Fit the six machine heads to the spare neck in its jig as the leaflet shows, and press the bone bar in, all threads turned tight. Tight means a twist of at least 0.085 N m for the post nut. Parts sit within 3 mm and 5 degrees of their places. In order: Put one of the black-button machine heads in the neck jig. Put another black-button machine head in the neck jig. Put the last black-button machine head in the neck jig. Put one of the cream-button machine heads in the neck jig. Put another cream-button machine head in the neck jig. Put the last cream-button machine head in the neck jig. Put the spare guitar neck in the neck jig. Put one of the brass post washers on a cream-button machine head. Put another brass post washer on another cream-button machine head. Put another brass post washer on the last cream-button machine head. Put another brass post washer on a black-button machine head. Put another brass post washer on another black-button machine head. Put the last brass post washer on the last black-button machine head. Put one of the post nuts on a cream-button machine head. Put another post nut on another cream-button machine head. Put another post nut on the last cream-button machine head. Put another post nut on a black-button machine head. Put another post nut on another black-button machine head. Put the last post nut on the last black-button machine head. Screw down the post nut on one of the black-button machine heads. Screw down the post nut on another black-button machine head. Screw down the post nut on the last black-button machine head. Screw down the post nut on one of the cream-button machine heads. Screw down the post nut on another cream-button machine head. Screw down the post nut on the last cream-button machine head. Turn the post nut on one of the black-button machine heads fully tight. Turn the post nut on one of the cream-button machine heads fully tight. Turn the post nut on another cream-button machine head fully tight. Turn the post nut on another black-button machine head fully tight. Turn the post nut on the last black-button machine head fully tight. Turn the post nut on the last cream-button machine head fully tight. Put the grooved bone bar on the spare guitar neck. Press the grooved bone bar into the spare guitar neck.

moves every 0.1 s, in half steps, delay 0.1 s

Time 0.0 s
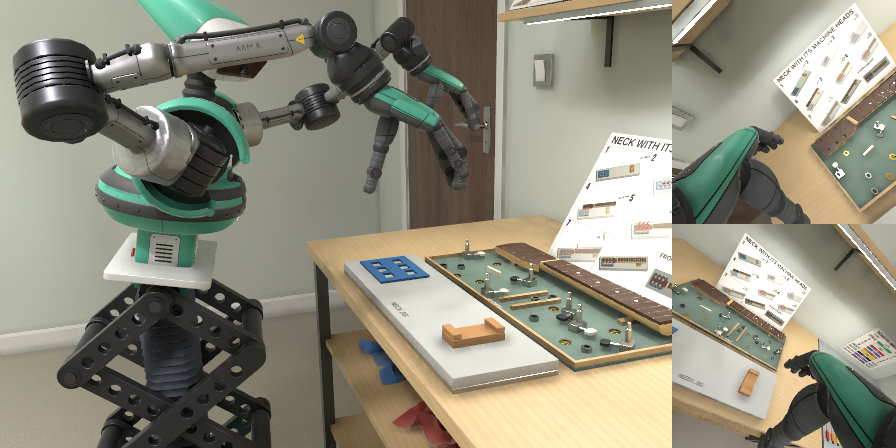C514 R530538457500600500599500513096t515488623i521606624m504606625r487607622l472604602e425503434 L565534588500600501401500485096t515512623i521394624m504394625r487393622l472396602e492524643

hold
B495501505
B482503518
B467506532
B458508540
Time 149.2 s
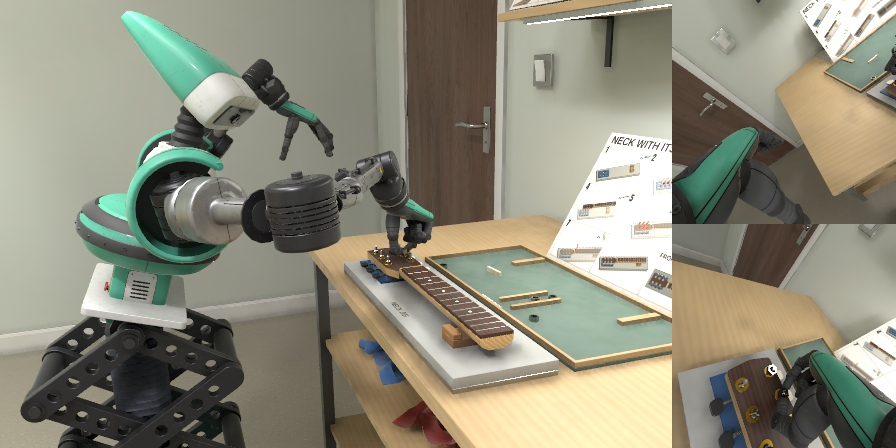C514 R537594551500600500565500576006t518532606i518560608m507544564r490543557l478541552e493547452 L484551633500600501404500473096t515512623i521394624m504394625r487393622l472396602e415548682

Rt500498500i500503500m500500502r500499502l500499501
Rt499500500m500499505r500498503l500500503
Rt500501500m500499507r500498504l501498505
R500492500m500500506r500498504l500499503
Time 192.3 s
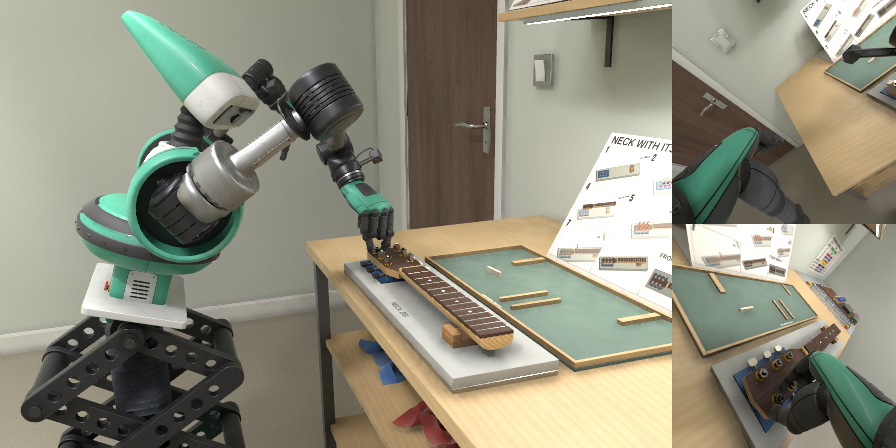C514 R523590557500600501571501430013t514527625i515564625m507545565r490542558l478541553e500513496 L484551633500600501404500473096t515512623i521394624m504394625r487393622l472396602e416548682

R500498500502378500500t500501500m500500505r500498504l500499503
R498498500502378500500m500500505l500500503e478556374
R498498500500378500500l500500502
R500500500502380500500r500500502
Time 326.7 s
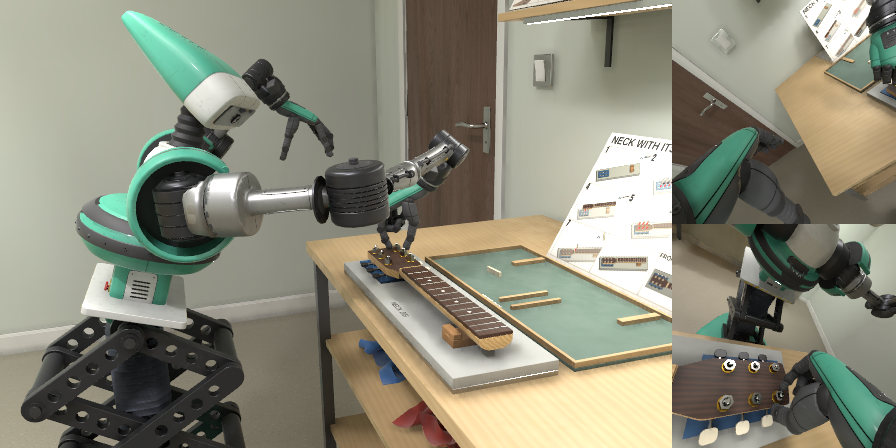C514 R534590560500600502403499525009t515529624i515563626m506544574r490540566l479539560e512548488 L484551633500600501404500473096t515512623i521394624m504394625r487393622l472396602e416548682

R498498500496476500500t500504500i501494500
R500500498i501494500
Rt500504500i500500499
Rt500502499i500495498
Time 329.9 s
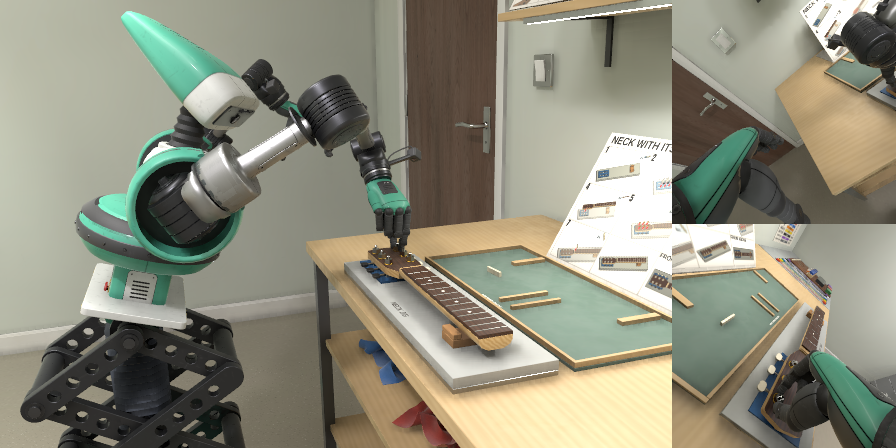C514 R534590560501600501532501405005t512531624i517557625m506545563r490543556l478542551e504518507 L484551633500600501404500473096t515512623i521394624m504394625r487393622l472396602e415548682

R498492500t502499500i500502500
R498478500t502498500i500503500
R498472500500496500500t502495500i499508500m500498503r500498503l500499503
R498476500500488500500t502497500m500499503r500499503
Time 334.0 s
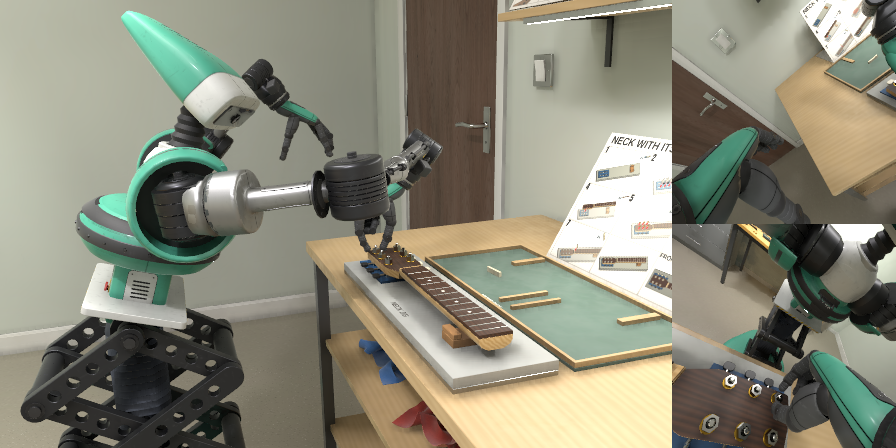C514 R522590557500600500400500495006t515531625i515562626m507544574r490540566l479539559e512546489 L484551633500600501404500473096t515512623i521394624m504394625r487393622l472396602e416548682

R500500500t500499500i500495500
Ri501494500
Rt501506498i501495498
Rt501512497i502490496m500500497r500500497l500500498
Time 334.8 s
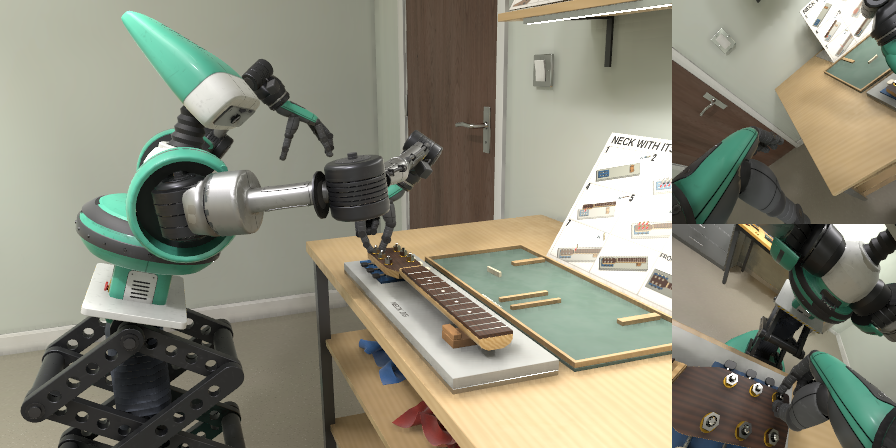C514 R522590557500600500400500495002t515533624i516557625m507544571r490540563l479539557e512546489 L484551633500600501404500473096t515512623i521394624m504394625r487393622l472396602e416548682

R500498500500584498500m500500497r500500497l500500498
R500500500502606498500e470500409
R500500500502618500500t503514496m500500497r500501497l500500498
R500500500502622500500e451492401
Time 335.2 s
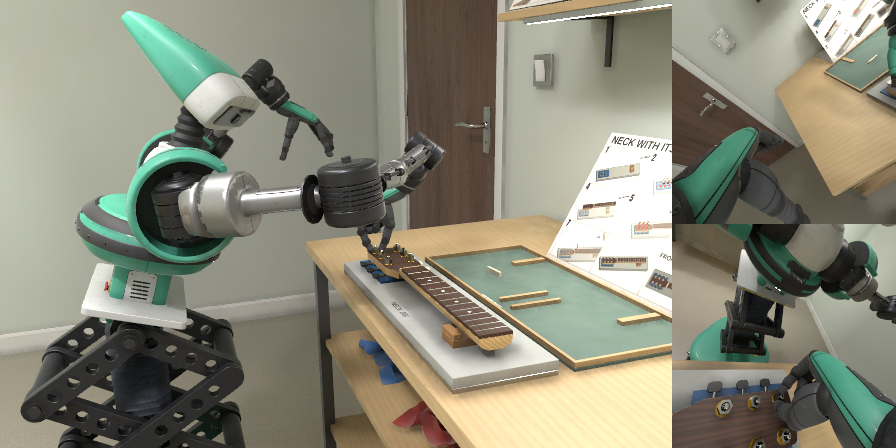C514 R522590557501600499410501544002t513534624i516557625m507544568r490540560l479540554e509546477 L484551633500600501404500473096t515512623i521394624m504394625r487393622l472396602e416548682

R502500500502624500500i502487495m500500497r500501498l500501498
R502500500502622500500e443482418
R500500498502614500500t504514496m500501498r500501498l500501498
R500500498502606498500
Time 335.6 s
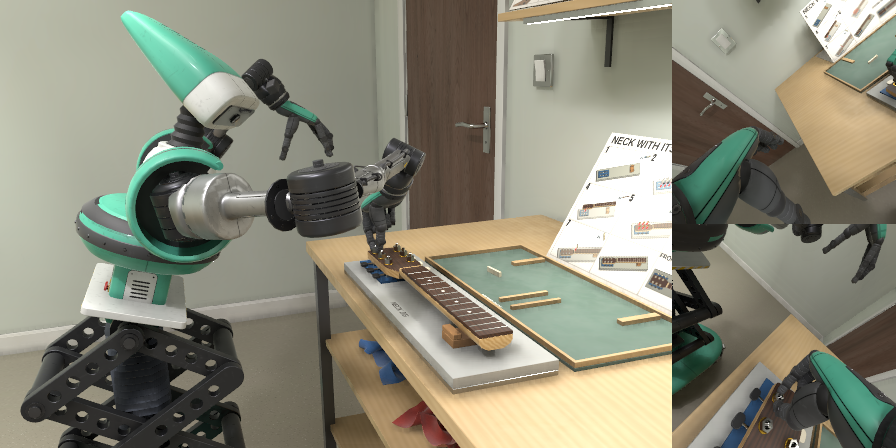C514 R522590558500600499473501596002t514534624i516557625m507544565r490541558l478540552e499544460 L484551633500600501404500473096t515512623i521394624m504394625r487393622l472396602e415548682

R500500500502602498500
R500500500502600498500t504513496m500500499r500502499l500501500
R500500500500600498500e499470504
R500500498500602498500
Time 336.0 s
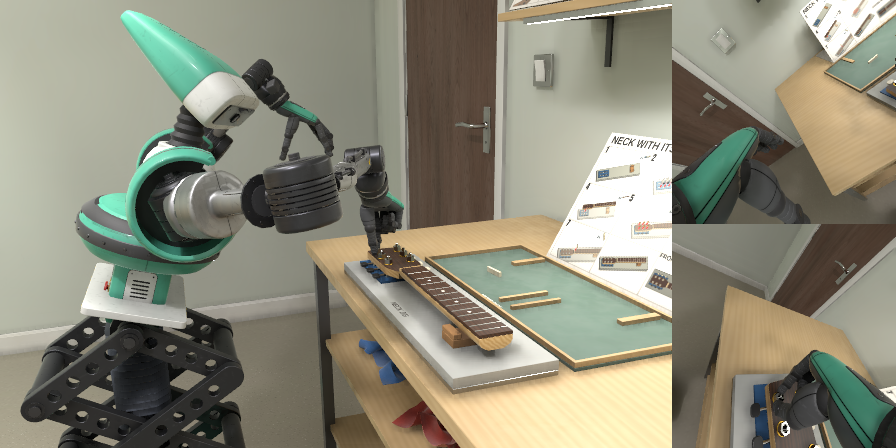C514 R523590557500600500543500590002t514534624i516557625m507545563r490542556l478541551e493540454 L484551633500600501404500473096t515512623i521394624m504394625r487393622l472396602e415548682

R500500498500606498500e526458547
R500500498500604498500
R500500500498598498500
R500498500498590498500e537460586
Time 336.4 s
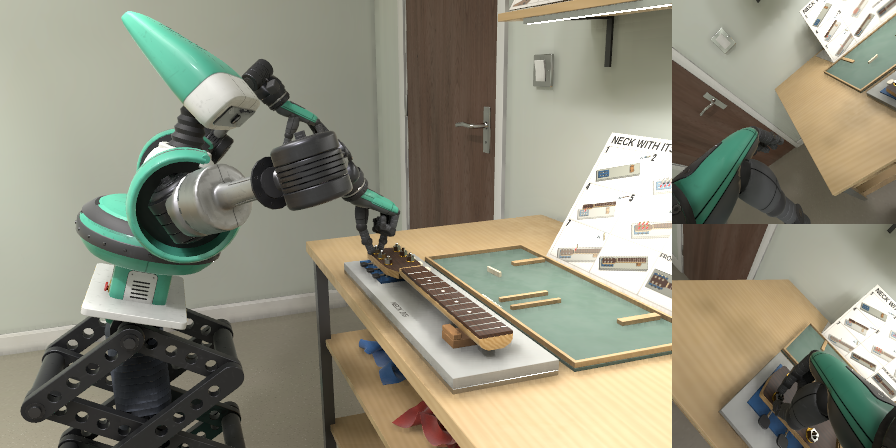C514 R523590557500600501591500541002t514534624i516557625m507545563r490543556l478542551e497533461 L484551633500600501404500473096t515512623i521394624m504394625r487393622l472396602e416548682

R500498498498584500500
R500498498498576500500
R500500500498570498500e521480572
R498498500498562498500
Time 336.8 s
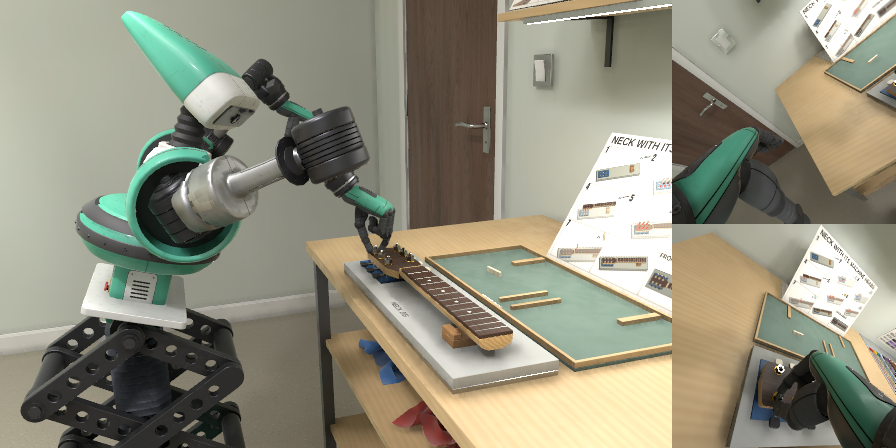C514 R523590557500600501599501484002t514534624i516557625m507545563r490543556l478542551e503527477 L484551633500600501404500473096t515512623i521394624m504394625r487393622l472396602e416548682

R498498498498558500500
R498500498500552500500t506514495e506488548
R500500498500546500500e496472545
R498498498498534500500e490466535
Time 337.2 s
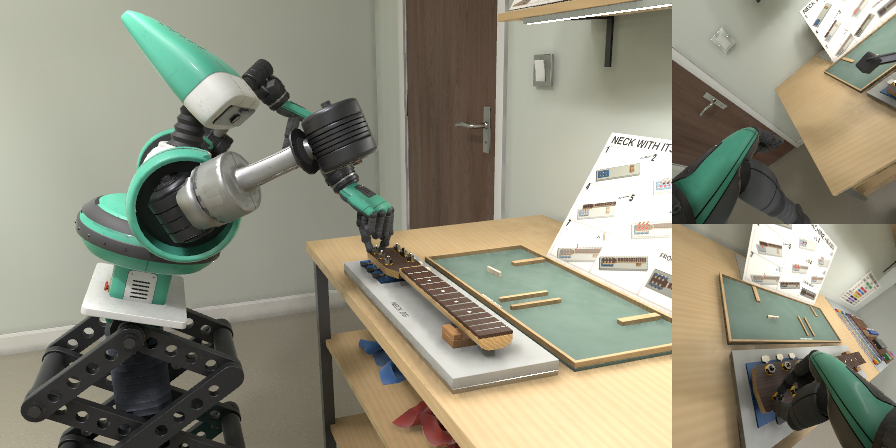C514 R523590557500600501584500446003t513534624i516557625m507545563r490543556l478542551e506525488 L484551633500600501404500473096t515512623i521394624m504394625r487393622l472396602e416548682

R498498498498522500500
R500498498500512500500t508515496i502488496
hold
hold
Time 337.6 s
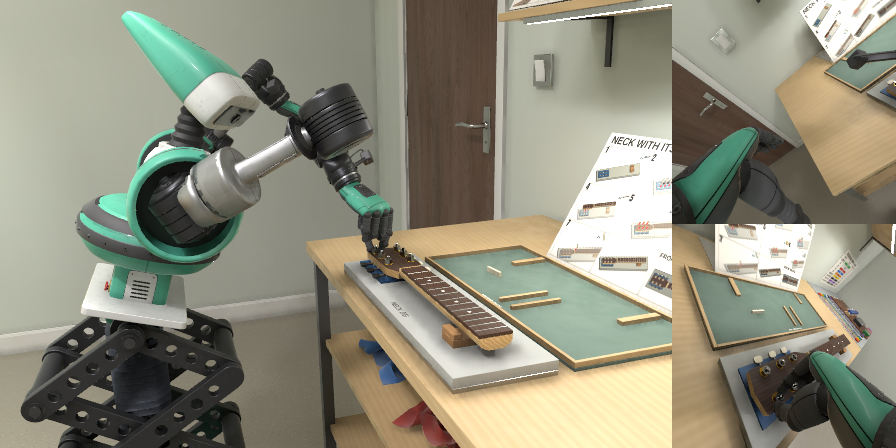C514 R522590557500600500574500432003t513533624i516557625m507545563r490543556l478542551e505521493 L484551633500600501404500473096t515512623i521394624m504394625r487393622l472396602e416548682

hold
R498500500500510500500e492482515
R498500500500522500500e487472526
R498498500500530500500
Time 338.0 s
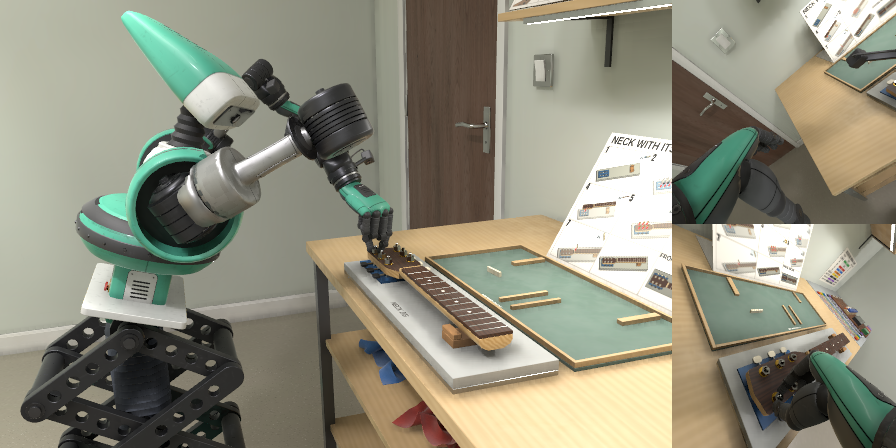C514 R522590557500600501572500431003t514533624i516557625m507545563r490543556l478542551e504520494 L484551632500600501404500473096t515512623i521394624m504394625r487393622l472396602e416548682

R500498500500530500500
R500500498500530500500e495488523
R500500498500526500500e489478524
R498498500500516500500
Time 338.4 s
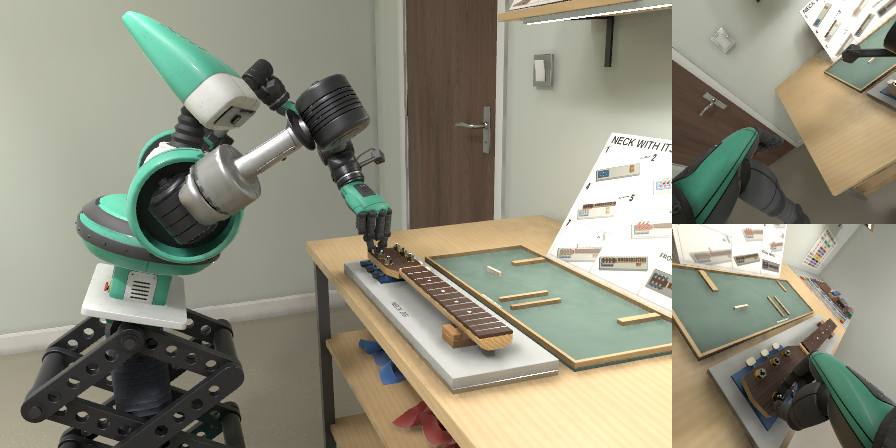C514 R522590557500600501555500416003t513533624i516557626m507545563r490543556l478542551e502515500 L484551632500600501404500473096t515512623i521394624m504394625r487393622l472396602e416548682

hold
R500500500
hold
Rt508515495
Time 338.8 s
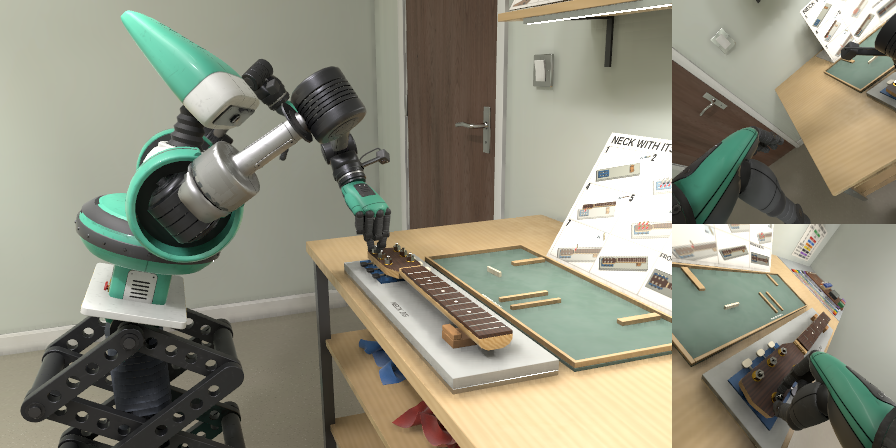C514 R522590557500600501551500414003t513533624i516558626m507545563r490543556l478542551e502515500 L484551632500600501404500473096t515512623i521394624m504394625r487393622l472396602e415548682

R500500500500506500500
R500500500500516500500
R500498500500522500500
R500498500500522500500
R500498502500518500500
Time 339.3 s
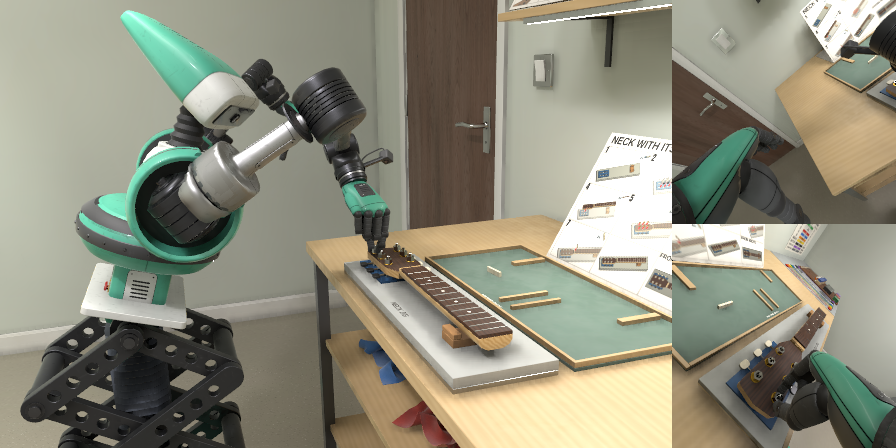C514 R522590557500600500544500410003t513533624i516558626m507545563r490543556l478542551e502515502 L484551632500600501404500473096t515512623i521394624m504394625r487393622l472396602e415548682

R504500501
hold
hold
R504500501500502500500t505510497i501491497e493488505
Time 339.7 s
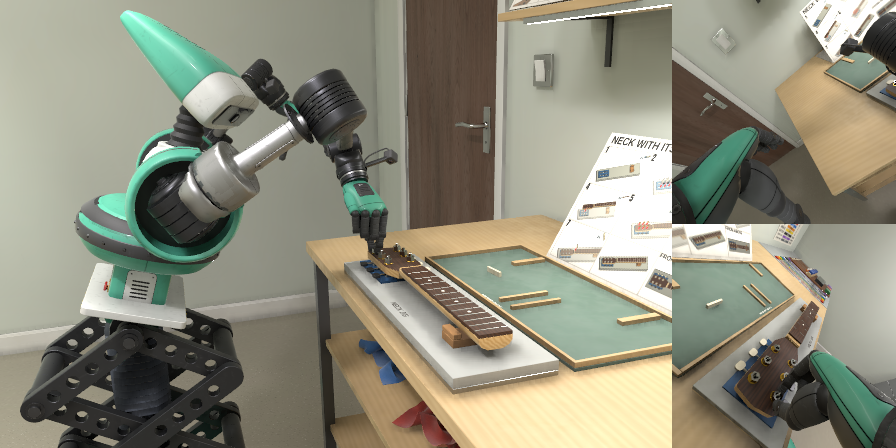C514 R521590557500600500537500407002t515534624i516557626m507545563r490543556l478542551e503516503 L484551632500600501404501473096t515512623i521394624m504394625r487393622l472396602e415548682

R504500500500504500500t502504499i500497499e489484507
Rt500499500i500501500e489484509
R504496500t500499500i500501500
R504486500t501498500i500502500e490484501
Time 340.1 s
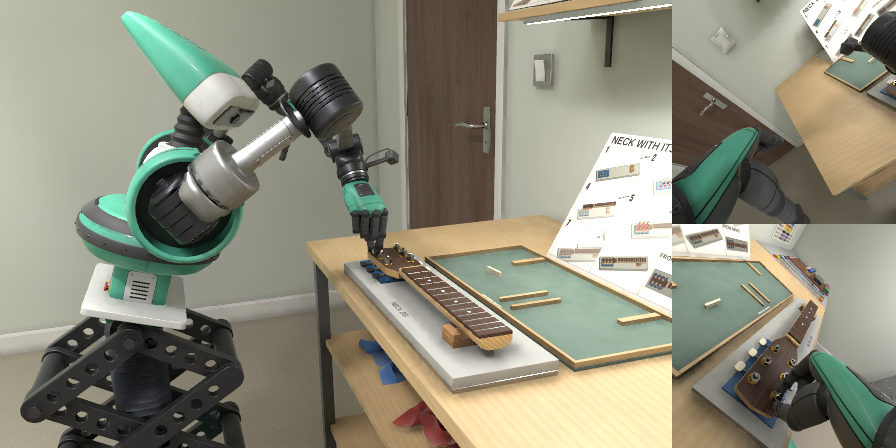C514 R522590557500600500535500406005t513532624i516559626m507545563r490543556l478542551e501513504 L484551633500600501404500473096t515512623i521394624m504394625r487393622l472396602e416548682

R502476500i500502500
R500472500500494500500t501495500i499507500m500500502r500499501l500499501
R500478502500486500500t501496500r500499502l500500503
R502488502500468500500m500499507r500498506l500499504
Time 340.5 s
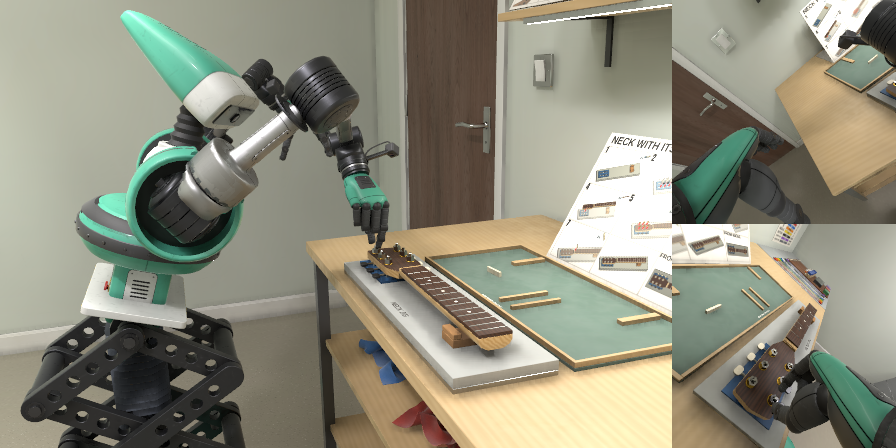C514 R522586557500600500537500407010t514529624i515563626m507545564r490543556l478541552e499511503 L484551633500600501404500473096t515512623i521394624m504394625r487393622l472396602e415548682

R504496501500448500500m499499504r500499504l501497504
R506500501500424500500m499499507r500499507l501498505
R508498501502406500500m499500505r500499505
R508498501502392500500m500500505r500499503
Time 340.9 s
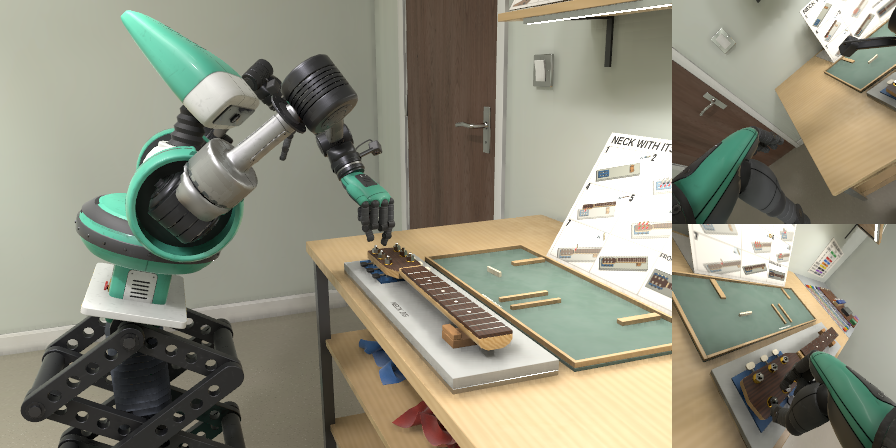C514 R523585558500600501577501436013t515527624i515567626m506543572r490541564l478539558e498510494 L484551633500600501404500473096t515512623i521394624m504394625r487393622l472396602e415548682

R508500501500384500500r500500502l500500501
R508500503500382500500
R508500503500380500500
R508500503502382500500
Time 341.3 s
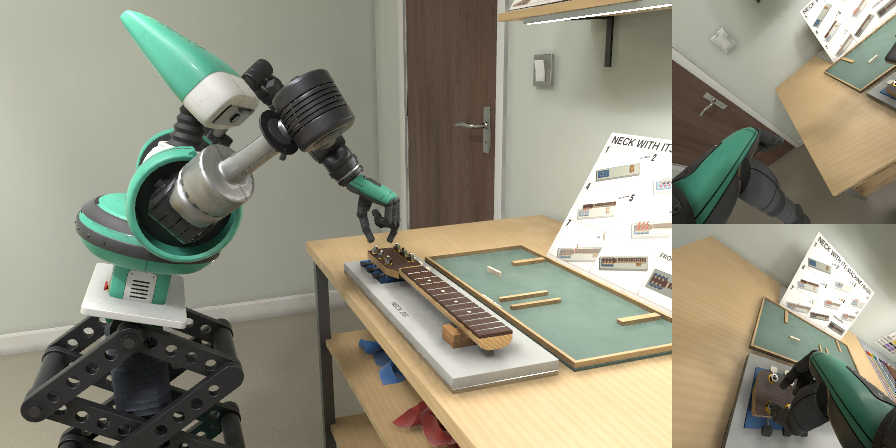C514 R525585558500600500600500501013t515527624i515567626m506543574r490540566l478539559e497515478 L484551633500600501404500473096t515512623i521394624m504394625r487393622l472396602e415548682

R508500501502384500500l501500501
R510498501502392500500e477556430
R510498501502400500500e484544454
R508500503502404502500e497538476
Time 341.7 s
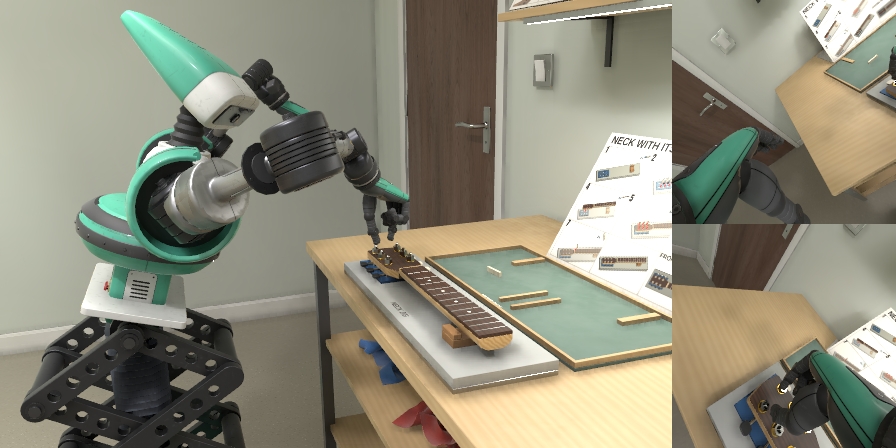C514 R527585558501600499564500576013t515527624i515567626m506543574r490541566l479539560e492529458 L484551632500600501404500473096t515512623i521394624m504394625r487393622l472396602e416548682

R508500503502404502500e514544496
R510500503502404502500
R510500503500398504500
R510500503500390504500
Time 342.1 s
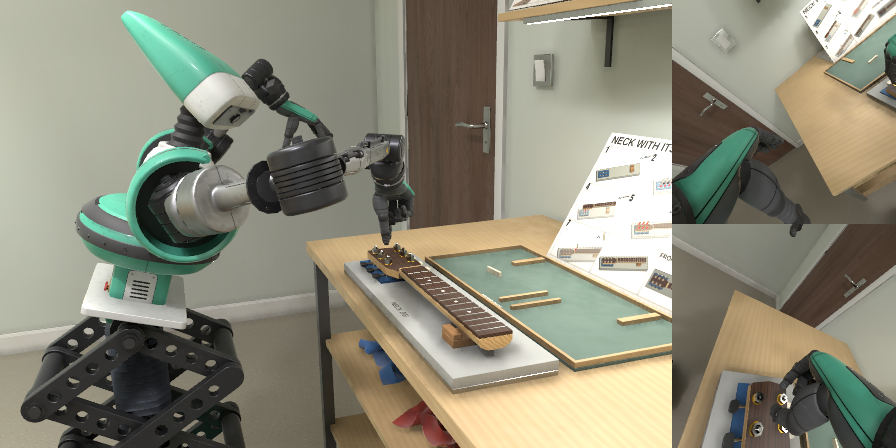C514 R529585559501600500512500599013t515527624i515567626m506543574r490541566l479539560e495535457 L484551632500600501404501473096t515512623i521394624m504394625r487393622l472396602e416548682

R509500505500384502500e553524572
R509500505502382502500e553516588
R509498505500380502500e551510604
R509498505498380502500e544508613
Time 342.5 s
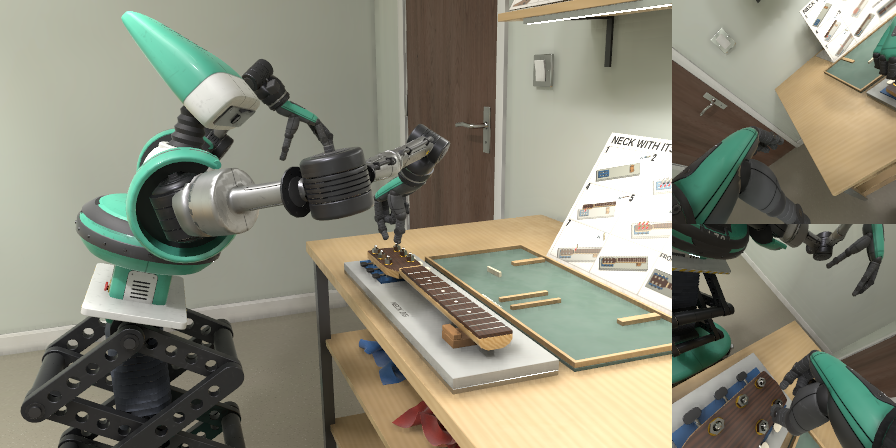C514 R531585559501600501438500578013t515527624i515567626m506543574r490541566l479539560e504540470 L484551632500600501404500473096t515512623i521394624m504394625r487393622l472396602e416548682

R509500505498388502500e534504611
R509500505498400502500e523502600
R506500501498420500500e514500579
R502498502498438498500
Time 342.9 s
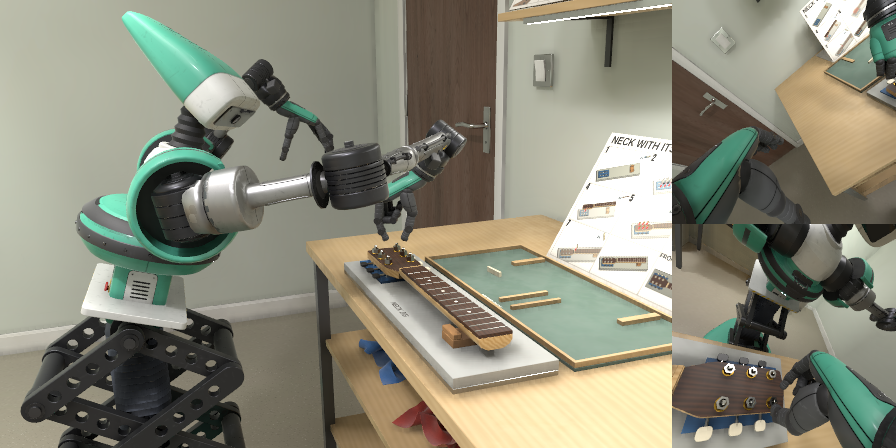C514 R533585560500600502401499516013t515527624i515567626m506543574r490541566l479539560e511542490 L484551633500600501404500473096t515512623i521394624m504394625r487393622l472396602e416548682

R500500500498462498500
R500502500498480500500
R502502500498492500500
hold
